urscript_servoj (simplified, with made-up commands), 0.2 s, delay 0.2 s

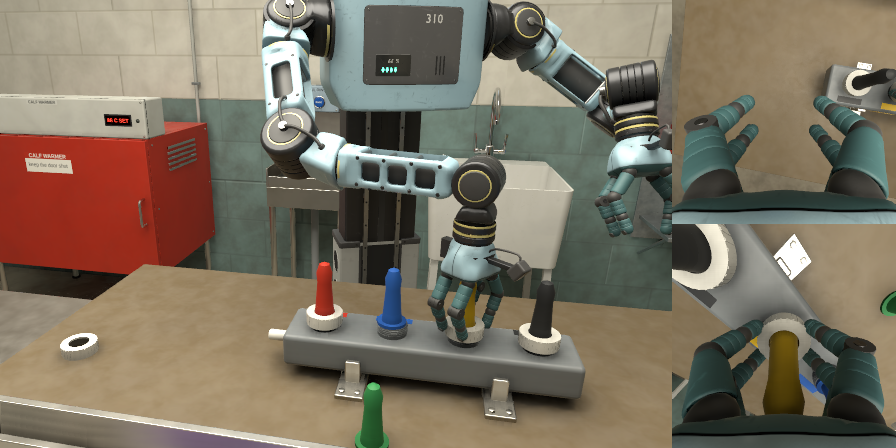R joints 45 8 -65 73 -138 89 -63, 466 -14 108, 0 0 -100, 46 -89 0, 40, tips 19 -28 130, 19 28 131, -19 28 131, -19 -29 131. L joints 18 53 -25 123 -137 85 -63, 481 260 251, 42 -4 -90, -22 -97 -6, 60, tips 19 38 131, 19 -38 131, -19 -38 131, -19 38 131. Torso joints 913. Base. Camera 1101 -337 493, -93 18 -32, 19 98 0
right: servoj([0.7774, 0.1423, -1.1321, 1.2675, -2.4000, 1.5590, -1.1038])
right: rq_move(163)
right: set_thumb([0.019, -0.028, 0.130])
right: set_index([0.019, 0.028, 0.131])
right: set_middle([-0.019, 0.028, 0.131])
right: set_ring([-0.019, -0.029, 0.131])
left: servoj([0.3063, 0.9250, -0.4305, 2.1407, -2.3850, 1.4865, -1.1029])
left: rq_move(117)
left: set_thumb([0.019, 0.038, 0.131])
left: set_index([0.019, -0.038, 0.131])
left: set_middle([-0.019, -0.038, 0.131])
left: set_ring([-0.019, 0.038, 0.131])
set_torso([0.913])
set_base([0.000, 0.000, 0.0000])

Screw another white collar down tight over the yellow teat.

right: servoj([0.6942, 0.0972, -1.0066, 1.2651, -2.5268, 1.6076, -0.1236])
right: rq_move(196)
right: set_thumb([0.018, -0.020, 0.129])
right: set_index([0.019, 0.015, 0.128])
right: set_middle([-0.018, 0.016, 0.128])
right: set_ring([-0.018, -0.014, 0.128])
left: servoj([0.3057, 0.9247, -0.4310, 2.1395, -2.3859, 1.4848, -1.1034])
left: rq_move(118)
left: set_index([0.019, -0.039, 0.131])
left: set_middle([-0.019, -0.039, 0.131])
left: set_ring([-0.019, 0.039, 0.131])
set_base([0.000, 0.000, -0.0002])
